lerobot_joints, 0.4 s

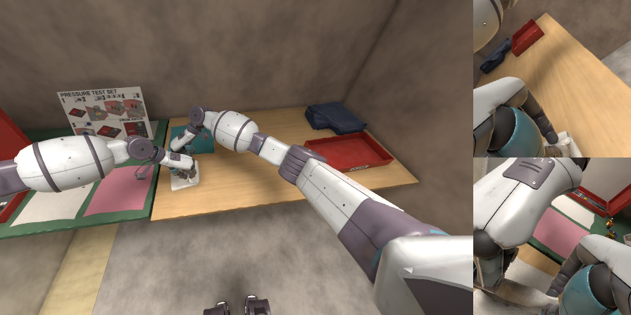R joints 71 8 -64 68 84 -71 -51, 686 186 70, -9 2 -100, -15 99 3, 0, tips 22 45 152, 25 70 154, 9 56 79. L joints 86 58 -97 108 97 -38 -47, 589 167 71, 10 -1 -100, -11 99 -2, 0, tips 22 -45 153, 24 -70 154, 9 -56 79. Torso joints 529. Base. Camera 153 -9 700, 64 -7 -77, -12 -99 0
{"right_j1.pos": 71.1, "right_j2.pos": 8.5, "right_j3.pos": -64.0, "right_j4.pos": 67.7, "right_j5.pos": 84.0, "right_j6.pos": -71.3, "right_j7.pos": -51.3, "right_grip.pos": 0, "right_thumb_x.pos": 22.4, "right_thumb_y.pos": 44.7, "right_thumb_z.pos": 152.3, "right_index_x.pos": 25.5, "right_index_y.pos": 69.7, "right_index_z.pos": 153.6, "right_middle_x.pos": 9.0, "right_middle_y.pos": 55.5, "right_middle_z.pos": 78.8, "left_j1.pos": 86.3, "left_j2.pos": 58.0, "left_j3.pos": -97.1, "left_j4.pos": 107.8, "left_j5.pos": 96.6, "left_j6.pos": -37.7, "left_j7.pos": -47.1, "left_grip.pos": 0, "left_thumb_x.pos": 21.6, "left_thumb_y.pos": -45.1, "left_thumb_z.pos": 152.5, "left_index_x.pos": 24.5, "left_index_y.pos": -70.4, "left_index_z.pos": 153.7, "left_middle_x.pos": 8.6, "left_middle_y.pos": -55.7, "left_middle_z.pos": 78.5, "t1.pos": 529.1, "forward.pos": 0.0, "left.pos": 0.0, "turn_left.pos": 0.0}

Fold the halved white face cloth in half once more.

{"right_j1.pos": 70.7, "right_j2.pos": 6.4, "right_j3.pos": -64.4, "right_j4.pos": 65.7, "right_j5.pos": 83.0, "right_j6.pos": -70.1, "right_j7.pos": -51.7, "right_grip.pos": 0, "right_thumb_x.pos": 23.3, "right_thumb_y.pos": 59.5, "right_thumb_z.pos": 147.3, "right_index_x.pos": 27.2, "right_index_y.pos": 57.0, "right_index_z.pos": 148.7, "right_middle_x.pos": 9.0, "right_middle_y.pos": 55.6, "right_middle_z.pos": 78.7, "left_j1.pos": 84.9, "left_j2.pos": 59.3, "left_j3.pos": -97.0, "left_j4.pos": 107.0, "left_j5.pos": 97.9, "left_j6.pos": -37.1, "left_j7.pos": -50.4, "left_grip.pos": 0, "left_thumb_x.pos": 23.5, "left_thumb_y.pos": -60.1, "left_thumb_z.pos": 147.5, "left_index_x.pos": 26.5, "left_index_y.pos": -57.1, "left_index_z.pos": 148.9, "left_middle_x.pos": 8.6, "left_middle_y.pos": -55.3, "left_middle_z.pos": 78.4, "t1.pos": 528.5, "forward.pos": 0.1, "left.pos": 0.0, "turn_left.pos": 0.0}
